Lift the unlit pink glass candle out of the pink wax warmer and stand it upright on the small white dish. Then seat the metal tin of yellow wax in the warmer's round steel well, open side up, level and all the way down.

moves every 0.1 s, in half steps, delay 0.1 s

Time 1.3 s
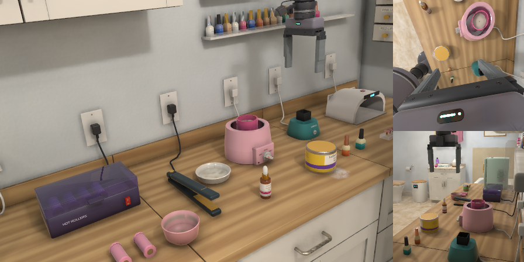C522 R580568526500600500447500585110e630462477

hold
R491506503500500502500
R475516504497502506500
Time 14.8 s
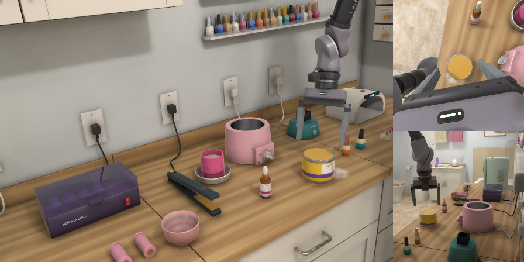C522 R582614488484596476416500555110e619476483

R500538500
R500548502
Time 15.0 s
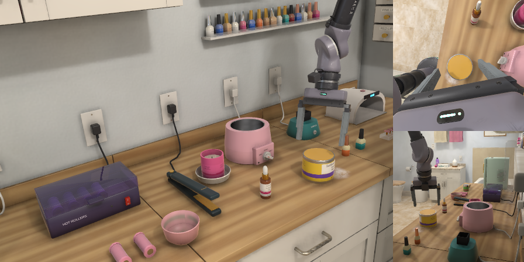C522 R582615488484596476417500555110e618477483

R500548502
R500538500
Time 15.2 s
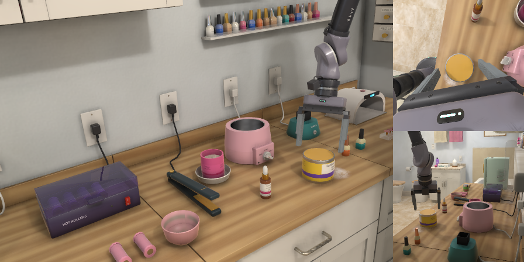C522 R582620488484596476416500555110e616482485

R500524500
hold
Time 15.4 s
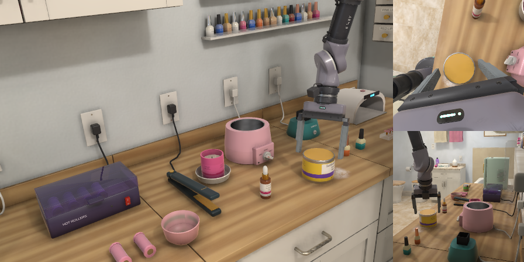C522 R582625488484596475416500555110e615485486

R500502500
hold
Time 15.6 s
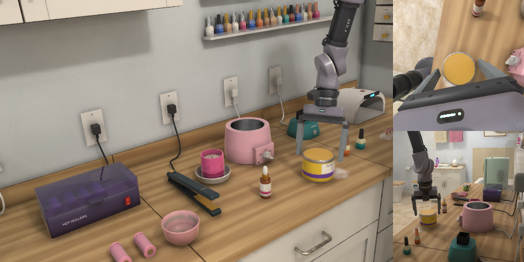C522 R582626488484596476417500555110e614486487

hold
R500500500500500500463
hold
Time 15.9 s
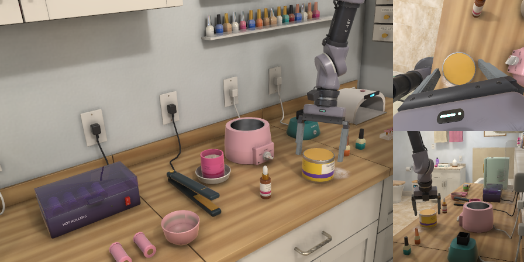C522 R582626488484596476417500555110e614486487

hold
hold
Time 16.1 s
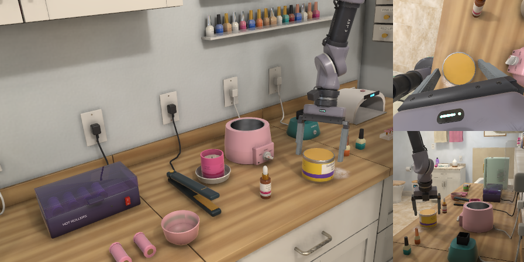C522 R582626488484596476417500555100e614486487

hold
hold
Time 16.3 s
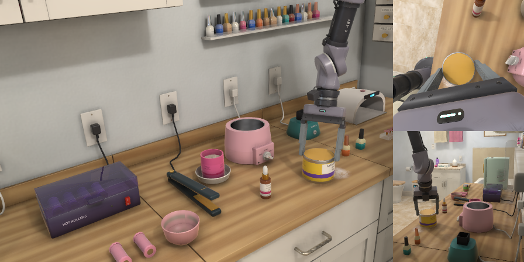C522 R582626488484596476417500555091e614486487

R500498500
R500484500
R500462500500502500500
R500434500500508500500
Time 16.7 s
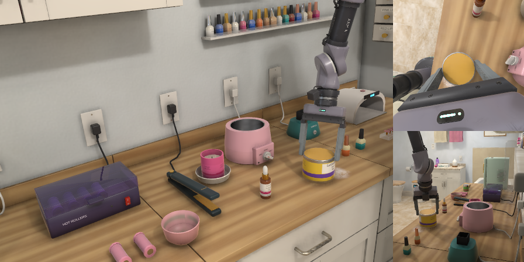C522 R582625488484596476417500555091e615485486

R498412502500514500500
R490398508500518500500
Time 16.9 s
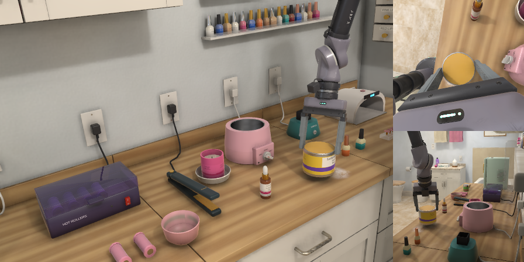C522 R582619488483596477418500558091e617480484

R481396517500522500500
R466404535498522500500
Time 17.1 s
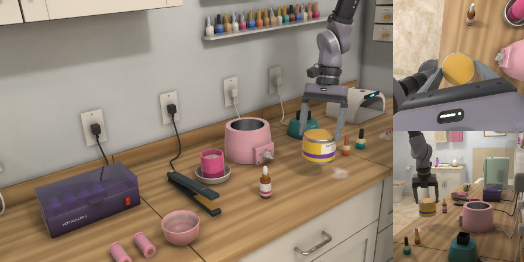C522 R581608489482596478422500563091e621471480

R451418550498522500500
R436440564500524500500
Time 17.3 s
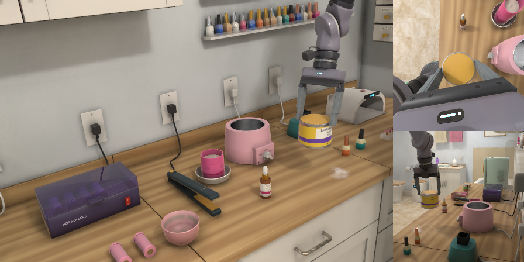C522 R578597492480596479428500569091e625466477

R427460573502524502500
R422478576502522502500
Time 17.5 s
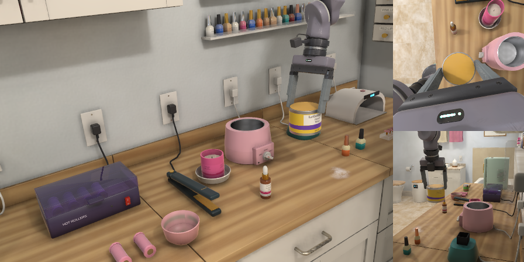C522 R572590499479596481435501576091e626465477

R421488580502524502500
R421496580502524502500
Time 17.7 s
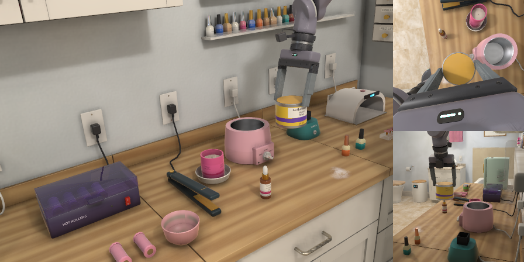C522 R563588508478596483441501581091e623469480

R421498580502522502500
R422500578502522502500
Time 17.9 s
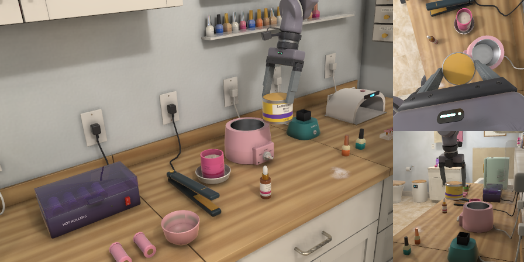C522 R555587517477596485449501586091e620476483

R424502574501520504500
R437514560503518505500
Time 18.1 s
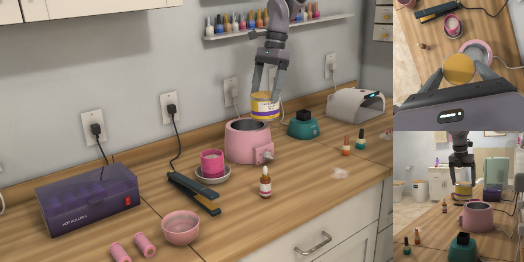C522 R546587525476596486456502590091e616485487

R454524545504514503500
R471524525502508502500
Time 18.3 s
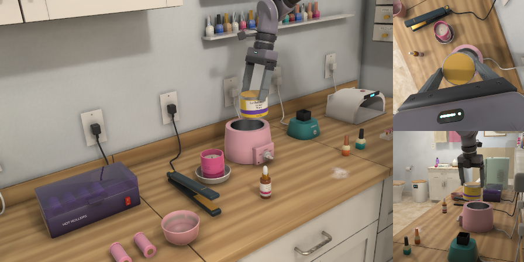C522 R540589532474596489463501593091e613495490

R486522512500504502500
R497512504
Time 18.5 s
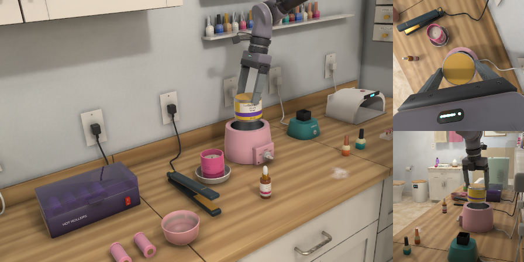C522 R536592535474596490466500594091e611502491

R500502500
hold
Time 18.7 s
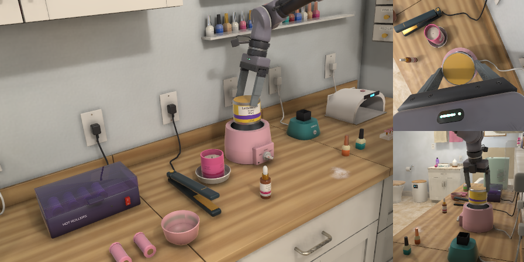C522 R536594536473596490466500594091e610504492

hold
R500518500
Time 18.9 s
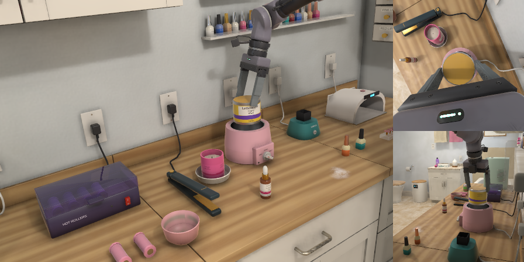C522 R536594536473596490466500594091e610504492

R500538500
R500556500
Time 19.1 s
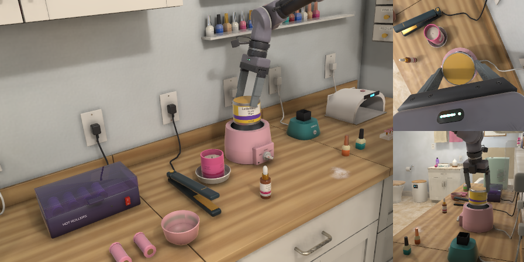C522 R536595536473596490466500594091e610505492

R500562500
R500554500
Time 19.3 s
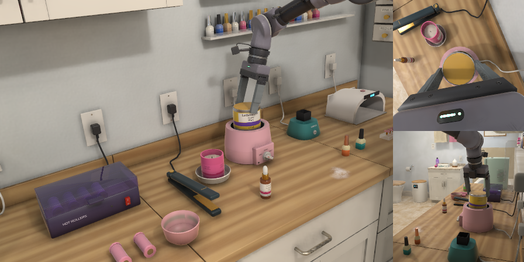C522 R536602536473596490466501594091e610509492

R502538498
R502524500
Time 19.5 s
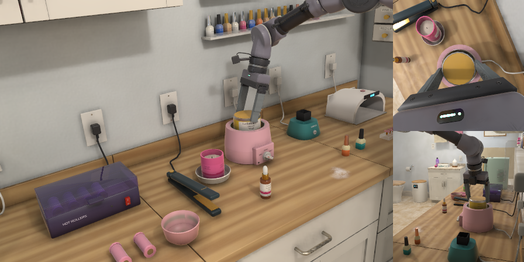C522 R536608536473596490466501594091e609514493

R502514500
R500504500500502500500
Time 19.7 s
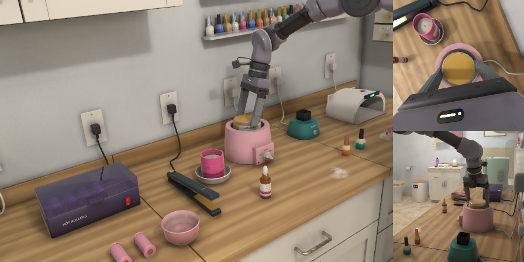C522 R536611536473596490466500594091e609516493

hold
R500502500500500500500
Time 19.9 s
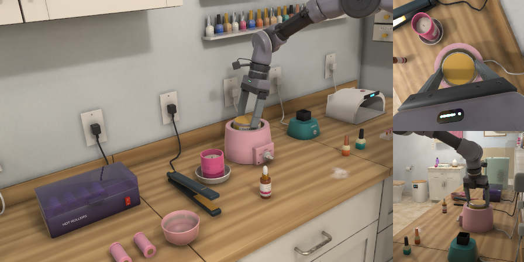C522 R536612536473596490467500594091e609516493

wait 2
R500498500
hold
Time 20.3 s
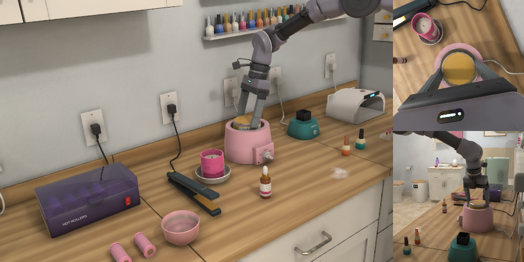C522 R536612536473596491467500594091e609516493

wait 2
R500500500500500500519
hold
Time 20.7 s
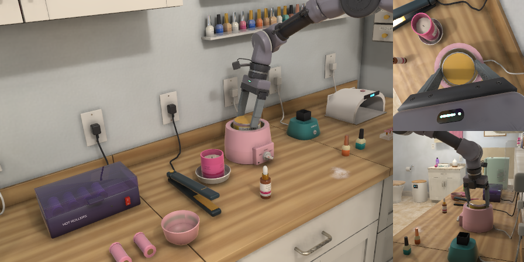C522 R536612536473596491467500594091e609516493

hold
hold
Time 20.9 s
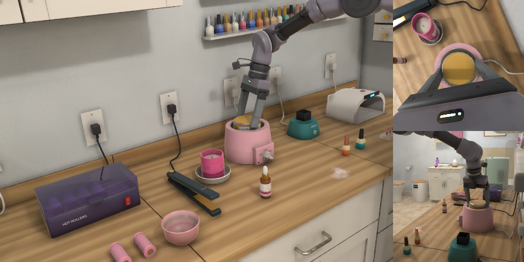C522 R536612536473596491467500594103e609516493

hold
R500488500
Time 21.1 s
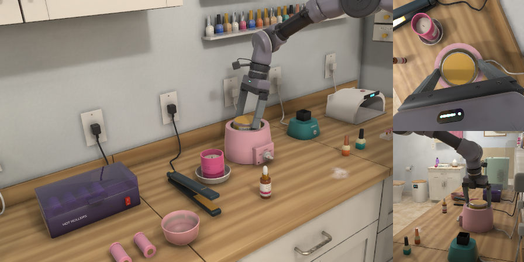C522 R536612536473596491467500594110e609516493

R500474498
R505454495
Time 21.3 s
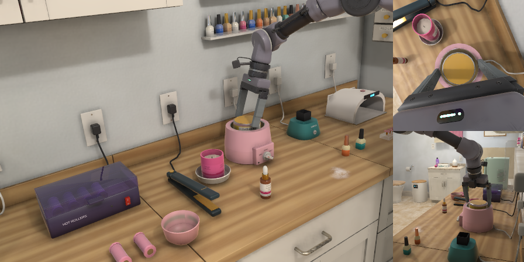C522 R536610536473596491467500594110e609515493

R512436492
R523434484
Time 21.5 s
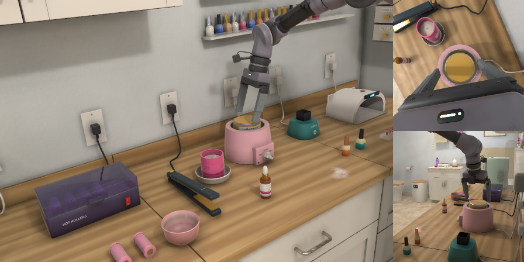C522 R536604535472596491467500594110e609510493

R537444474
R540458470
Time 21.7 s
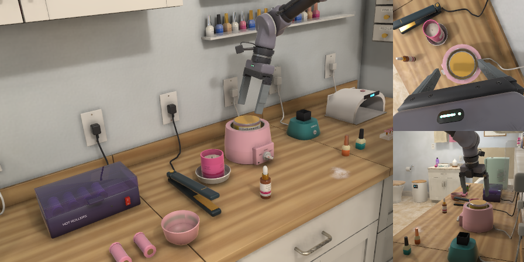C522 R539597533472596491467499594110e611501491

R535470472
R526482480
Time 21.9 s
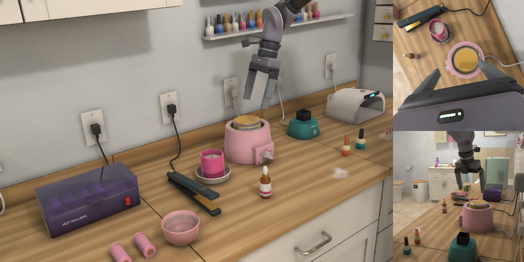C522 R543593530472596491467499594110e614491489

R518490487
R509496493
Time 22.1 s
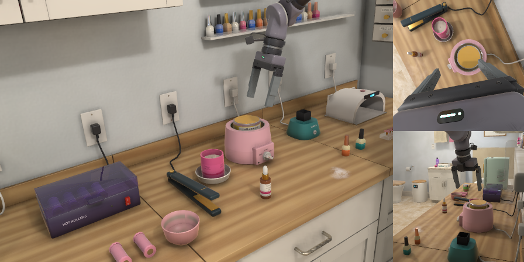C522 R546591528472596491467499594110e615486488

hold
hold
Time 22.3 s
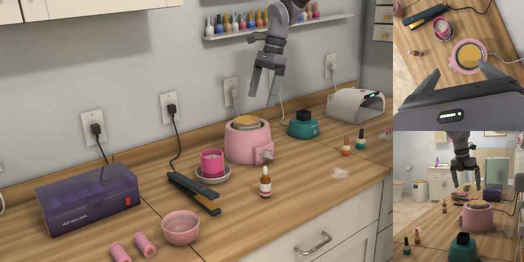C522 R547591528472596491467500594110e616485488

hold
hold
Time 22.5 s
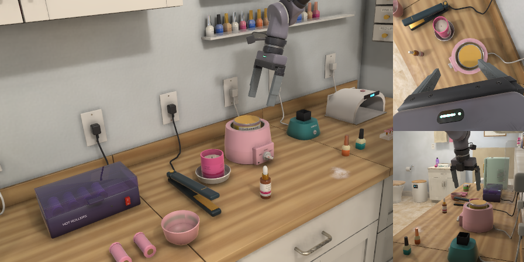C522 R547591528473596491467500594110e616485488

hold
hold
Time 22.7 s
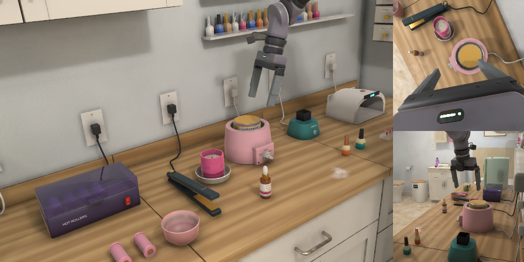C522 R547591528473596491467500594110e616485488

hold
hold
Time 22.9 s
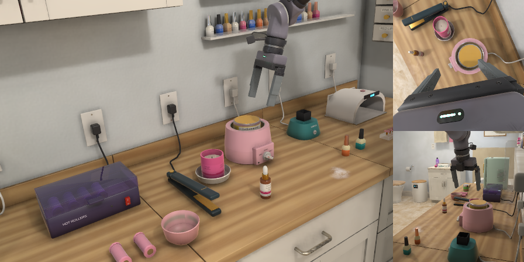C522 R547591528473596490467500594110e616485488

hold
hold
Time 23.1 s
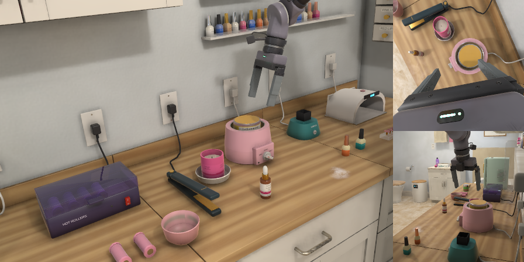C522 R547591528473596490467500594110e616485488

done
